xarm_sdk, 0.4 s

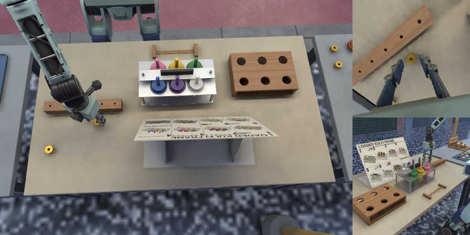R 533 -80 46, 0 0 -100, 38 92 0, 47. Base. Camera 866 207 1022, -32 2 -95, 5 100 1
arm.set_servo_cartesian([532.5, -80.3, 46.0, 179.9, -0.1, 157.4])
arm.set_gripper_position(292)
base.move(0.0, 0.0, 0.0)

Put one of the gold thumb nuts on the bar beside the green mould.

arm.set_servo_cartesian([532.8, -80.0, 26.3, 179.9, 0.0, 157.4])
base.move(0.0, 0.1, 0.0)
